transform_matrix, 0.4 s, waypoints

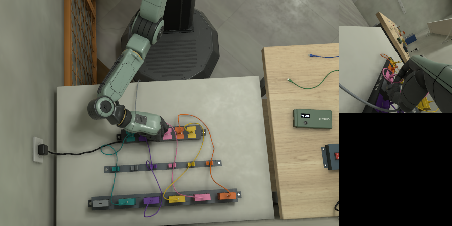R 626 -94 900, 40 21 -89, 1 97 23, 0, tips 24 46 126, 25 66 132, 8 54 76, -14 51 68. Base. Camera 819 -61 2269, -20 2 -98, 6 100 0
matrix: -0.918 0.008 0.397 0.626 0.100 0.972 0.212 -0.094 -0.384 0.234 -0.893 0.900; gripper: 0.000; thumb: 0.024 0.046 0.126; index: 0.025 0.066 0.132; middle: 0.008 0.054 0.076; ring: -0.014 0.051 0.068
base: 0.000 0.000 0.000

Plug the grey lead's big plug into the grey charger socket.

matrix: -0.921 0.006 0.390 0.627 0.100 0.970 0.220 -0.097 -0.377 0.241 -0.894 0.891; thumb: 0.024 0.056 0.121; index: 0.028 0.049 0.122; middle: 0.008 0.053 0.077
